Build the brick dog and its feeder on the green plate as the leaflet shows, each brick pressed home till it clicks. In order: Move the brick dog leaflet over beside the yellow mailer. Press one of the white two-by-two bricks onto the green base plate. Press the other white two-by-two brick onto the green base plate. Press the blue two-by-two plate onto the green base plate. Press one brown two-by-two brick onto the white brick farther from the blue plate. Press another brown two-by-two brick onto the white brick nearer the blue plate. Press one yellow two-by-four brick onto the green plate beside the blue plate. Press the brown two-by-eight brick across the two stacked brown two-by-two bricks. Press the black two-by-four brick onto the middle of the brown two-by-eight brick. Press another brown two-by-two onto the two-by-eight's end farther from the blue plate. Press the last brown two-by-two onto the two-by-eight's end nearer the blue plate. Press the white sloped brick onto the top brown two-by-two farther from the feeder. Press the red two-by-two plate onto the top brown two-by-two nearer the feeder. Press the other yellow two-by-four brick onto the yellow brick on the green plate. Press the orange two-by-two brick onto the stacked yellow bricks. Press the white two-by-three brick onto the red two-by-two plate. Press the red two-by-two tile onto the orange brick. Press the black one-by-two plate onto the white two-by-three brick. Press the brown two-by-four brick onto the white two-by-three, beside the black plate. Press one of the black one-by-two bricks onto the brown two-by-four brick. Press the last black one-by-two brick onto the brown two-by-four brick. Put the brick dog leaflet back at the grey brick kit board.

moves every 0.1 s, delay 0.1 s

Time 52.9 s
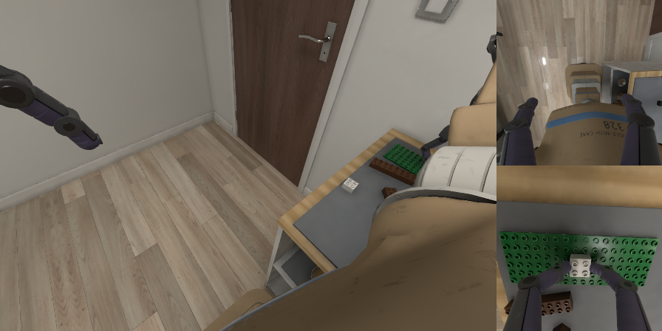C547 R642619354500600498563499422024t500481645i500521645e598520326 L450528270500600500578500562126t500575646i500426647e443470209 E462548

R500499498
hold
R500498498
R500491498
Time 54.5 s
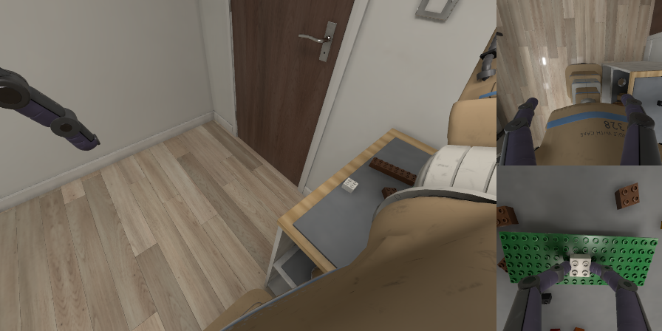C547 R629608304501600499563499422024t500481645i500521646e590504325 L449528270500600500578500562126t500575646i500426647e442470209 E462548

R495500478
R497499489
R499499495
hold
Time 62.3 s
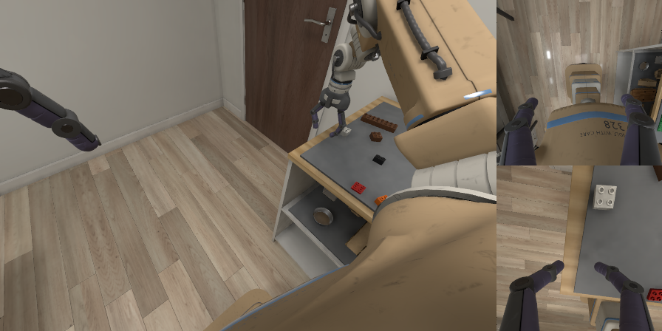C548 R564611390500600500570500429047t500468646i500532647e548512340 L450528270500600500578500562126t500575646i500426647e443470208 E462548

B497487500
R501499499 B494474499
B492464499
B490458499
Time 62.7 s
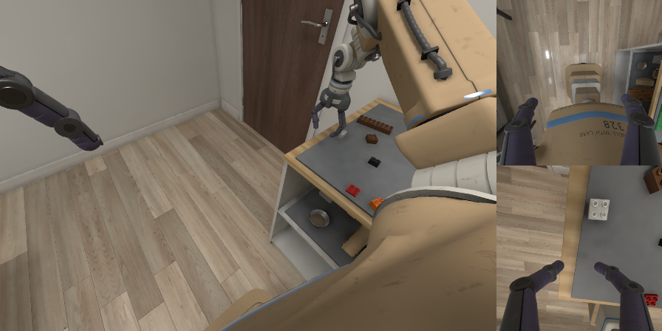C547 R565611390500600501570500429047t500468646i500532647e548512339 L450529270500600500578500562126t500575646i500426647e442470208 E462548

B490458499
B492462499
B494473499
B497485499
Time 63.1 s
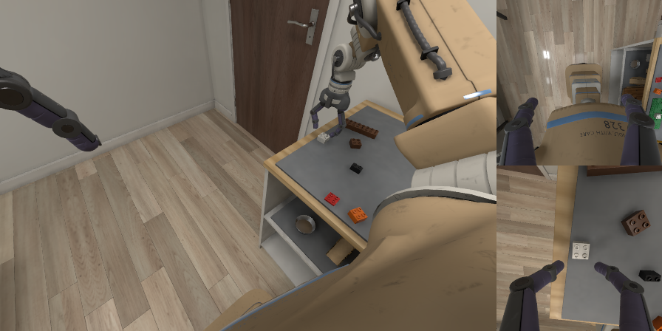C548 R563612390500600500570500429047t500468646i500532647e547512339 L449528269500600500578501562126t500575646i500426647e441470207 E462548

hold
hold
hold
hold
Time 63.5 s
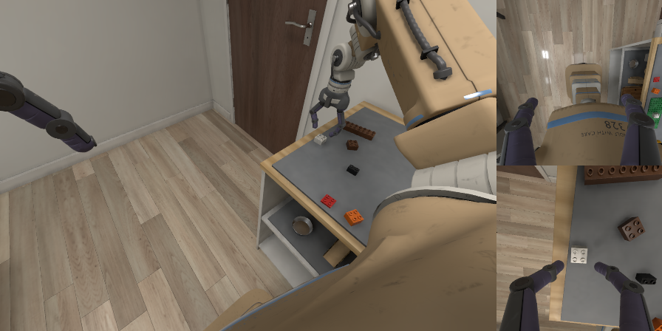C547 R564611390500600501570500429047t500468646i500532647e548512340 L449529269500600500578500562126t500575646i500426647e442470208 E462548

hold
hold
R499498498500500500500
hold
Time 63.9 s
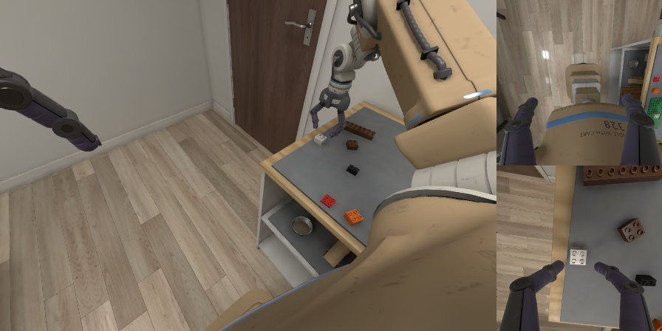C548 R564611390500600500570500429047t500468646i500532647e548512340 L449528270500600500578500562126t500575646i500426647e443470208 E462548

hold
R500502500500501500500
R500507501
R501513500500501500500e500517506
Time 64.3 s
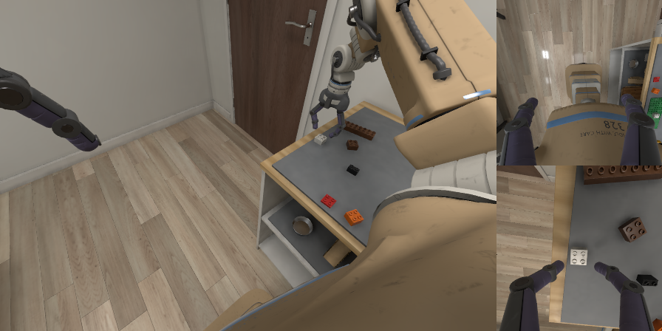C548 R564613390500600500570500428047t500468646i500532647e549513340 L450528270500600500578500562126t500575646i500426647e443470208 E462548

R500517499500502500500e497522507
R499514499e497518505
R499509498e499512503
R500503498
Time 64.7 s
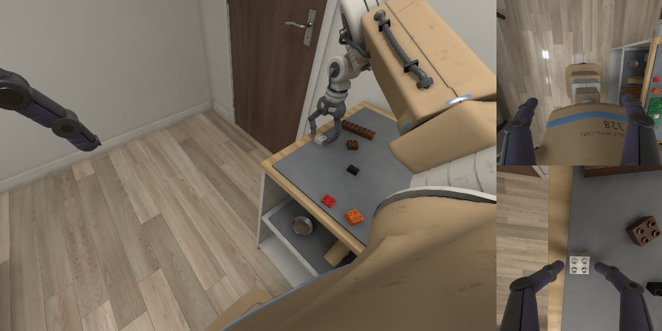C548 R564619391500600500568500427047t500468646i500532647e548520342 L449528270500600500578500562126t500575646i500426647e443470208 E462548

hold
R500498498
hold
Rt500505500i500495500
hold
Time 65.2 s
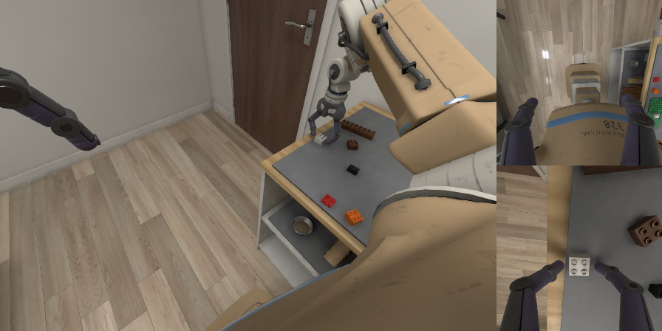C548 R564620391500600500568500427047t500468646i500532647e548521342 L450528270500600500578500562126t500575646i500426647e443470208 E462548

Rt500505500i500495500
Rt500505500i500495500
Rt500505500i500495500
Rt500505500i500495500
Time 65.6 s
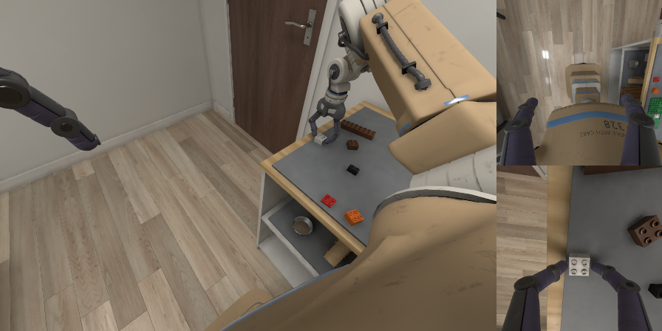C548 R564620391500600500568500427034t500475646i500525647e548521342 L450528270500600500578500562126t500575646i500426647e443470208 E462548

Rt500505500i500495500
Rt500501500i500498500
Rt500513495i500480492
Rt500525488i500463481
R500497498t500534482i500453470
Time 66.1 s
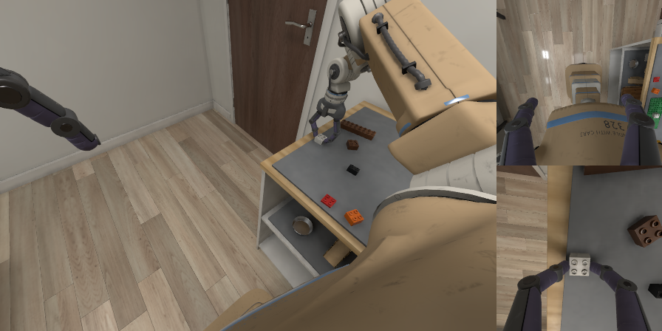C548 R564620391500600500568500427026t500479646i500522646e548520342 L450528270500600500578500562126t500575646i500426647e443470208 E462548

R500491498t500532482
R498484497t500532483
R491476493500501500500
R482471488500502500500
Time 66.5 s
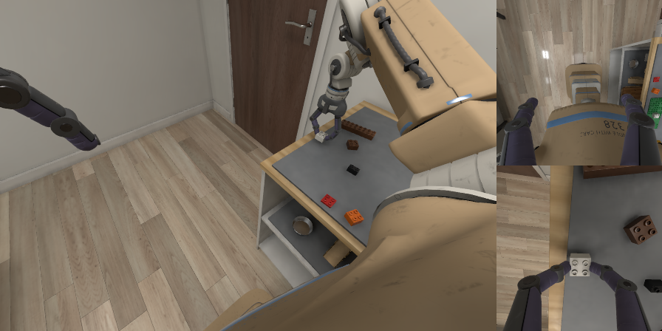C548 R563616390500600500568500427024t500480645i500521646e547518342 L450528269500600500578500562126t500575646i500426647e443470208 E462548

R471474483500502500500
R462482477500502500500
R458490475500503500500
R457494474500503500500e462492483
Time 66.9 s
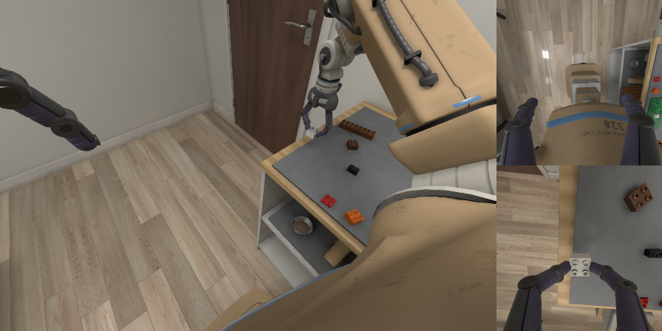C548 R548607381500600501565501424024t500480645i500521646e532506334 L450528270500600500578500562126t500575646i500426647e443470208 E462548

R461497476499503500500e464499485
R467499479e469504487
R475500485499502500500
R484500490
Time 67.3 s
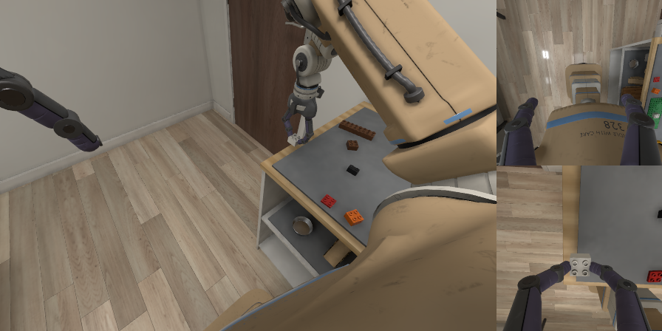C547 R534607373500600500562500422024t500480645i500521646e519506327 L450529270500600500578500562126t500575646i500426647e443470208 E462548

R493499494
hold
hold
hold
hold
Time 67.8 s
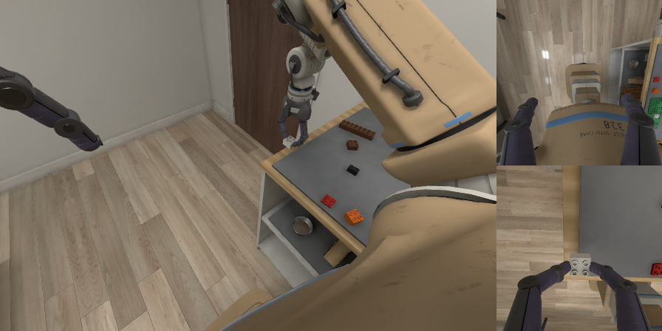C548 R532607372500600500562500422024t500480645i500521646e517506326 L450529270500600500578500562126t500575646i500426647e443470208 E462548

R499498499
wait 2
R500499499
hold
R500498499
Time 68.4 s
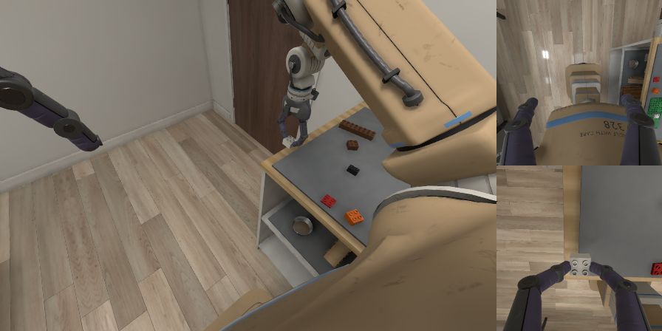C548 R531607372500600500562500422024t500480645i500521646e517506326 L450529270500600500578500562126t500575646i500426647e443470208 E462548

B498500500
B490500500
B480500500
B470499500
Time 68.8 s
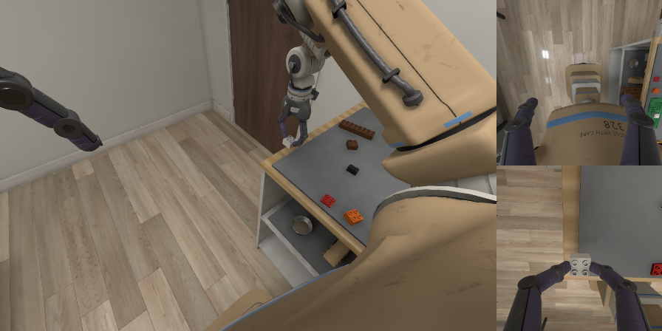C548 R532607372500600499562499422024t500480645i500521646e519506324 L450529269500600499578500562126t500575646i500426647e445470206 E462548

B460499501
B450499501
B443499500
R500499498501500500500 B437499500
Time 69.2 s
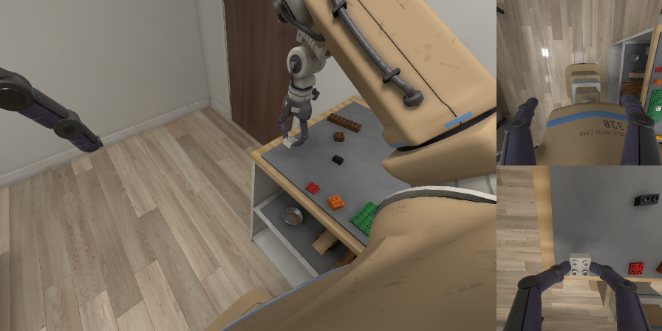C548 R532607372500600500562500422024t500480645i500521646e520506323 L450528269500600500578500562126t500575646i500426647e446470205 E462548

B435499501
B433499501
B432499501
B433499501
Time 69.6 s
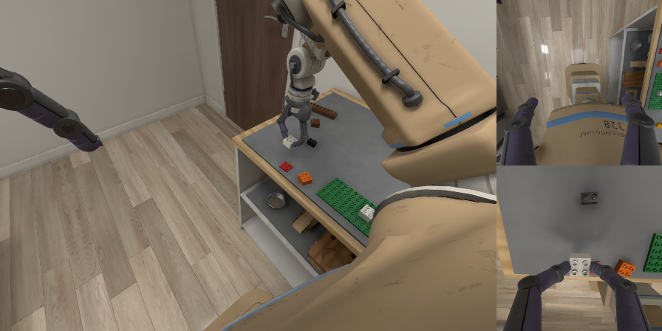C547 R532607372500600500562500422024t500480645i500521646e517506326 L450529270500600500578500562126t500575646i500426647e443470208 E462548

B436499500
B441499500
B448499500
B455499501
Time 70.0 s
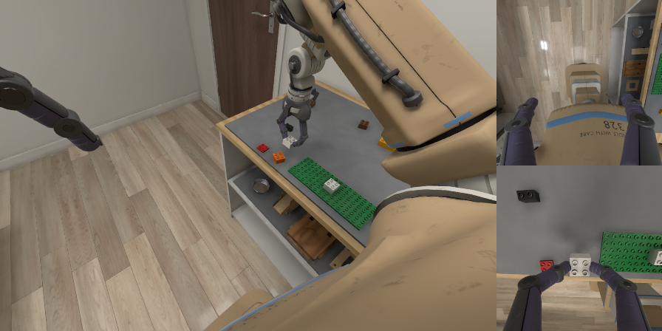C547 R531607373500600501562501422024t500480645i500521646e516506327 L450528270500600500578500562126t500575646i500426647e442470209 E462548

R499498500 B464500501
B475500500
B485500500
hold
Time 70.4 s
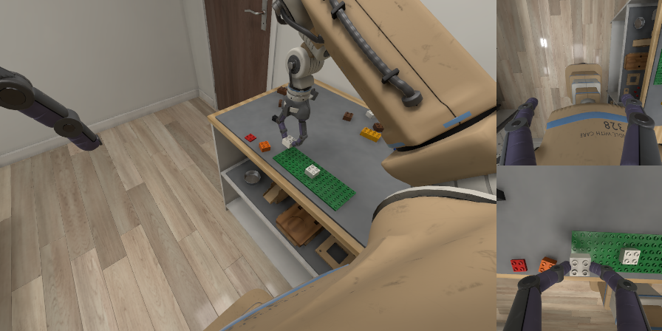C547 R531607373500600500562500422024t500480645i500521646e516506327 L449529270500600500578500562126t500575646i500426647e442470210 E462548

hold
hold
hold
hold
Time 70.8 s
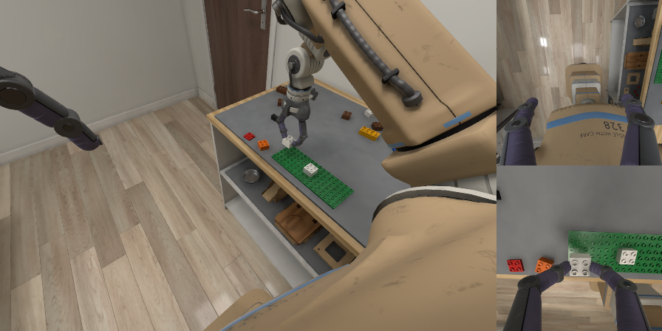C548 R531607372500600500562500422024t500480645i500521646e517506326 L449529270500600500578500562126t500575646i500426647e443470208 E462548

hold
hold
hold
R501502498
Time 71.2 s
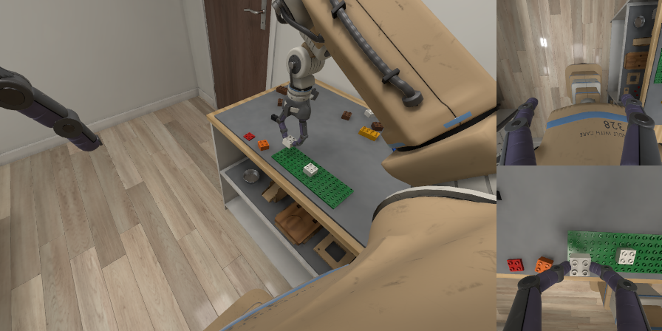C547 R531607372500600500562500422024t500480645i500521646e517506326 L450529270500600500578500562126t500575646i500426647e443470208 E462548

R502507497
R502514497499500499500
R501519498e495521508
R501517498499501500500e495520507
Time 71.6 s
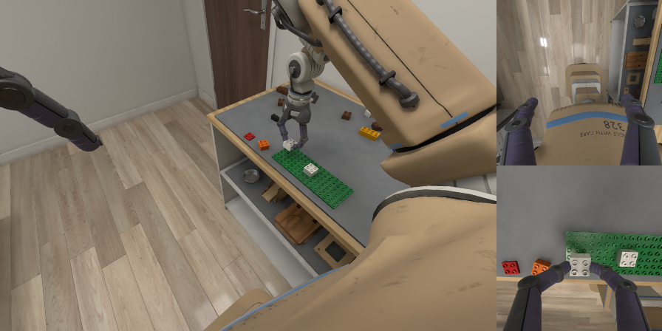C547 R532612372501600499562499422024t500480645i500521646e516511328 L450529270500600500578500562126t500575646i500426647e443470208 E462548

R500510498
R500504498500500500500
hold
hold
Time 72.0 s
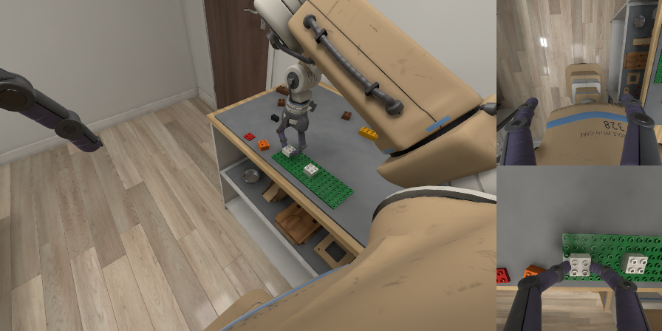C548 R532617372501600498562498421024t500480645i500521646e515514329 L450529270500600500578500562126t500575646i500426647e443470208 E462548

hold
R499499499
R499501499 L500499498
R500502499t500531484i500453470
R500502498
